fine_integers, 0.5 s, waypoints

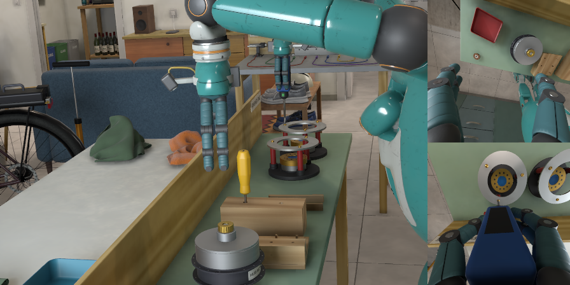R 348 -669 230, 1 0 -100, 18 98 0, 35, tips 0 -26 144, 12 26 146, -12 27 146. L 477 403 329, -1 0 -100, 0 -100 0, 126, tips 0 75 145, 12 -74 147, -12 -74 147. Base. Camera 385 1495 637, 9 -96 -26, -99 -7 -7
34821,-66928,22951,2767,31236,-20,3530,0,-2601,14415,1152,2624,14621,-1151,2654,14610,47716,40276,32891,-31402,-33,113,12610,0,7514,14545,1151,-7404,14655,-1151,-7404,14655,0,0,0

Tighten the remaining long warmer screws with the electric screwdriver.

34709,-66909,24784,2375,31303,13,2044,0,468,13054,1152,-38,13730,-1152,104,13759,47717,40188,33047,-31393,-30,92,12610,0,7514,14545,1151,-7404,14656,-1152,-7404,14655,7,-12,1
